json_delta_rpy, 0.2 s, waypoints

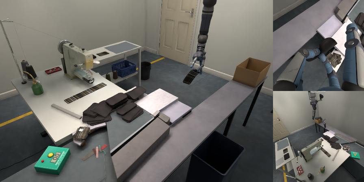R 283 -126 959, 56 -25 -79, -67 -69 -26, 1, tips 0 -5 145, 98 0 142, 0 12 143, -89 0 145. Base. Camera 1581 -696 1621, -84 6 -54, 7 100 -1

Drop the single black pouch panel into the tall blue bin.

{"arm": {"position": {"x": 0.7, "y": -0.3, "z": 0.5}, "rotation": {"roll": 0.1, "pitch": 0.5, "yaw": 0.2}, "grip": 0.00, "thumb": {"thumb_x": 0.0, "thumb_y": 18.0, "thumb_z": -12.8}, "index": {"index_x": 0.5, "index_y": 0.0, "index_z": -0.3}, "middle": {"middle_x": -0.1, "middle_y": -25.7, "middle_z": -16.4}, "ring": {"ring_x": 0.1, "ring_y": 0.0, "ring_z": 0.1}}, "base": {"forward": 105.7, "left": 38.5, "turn_left": 3.6}}
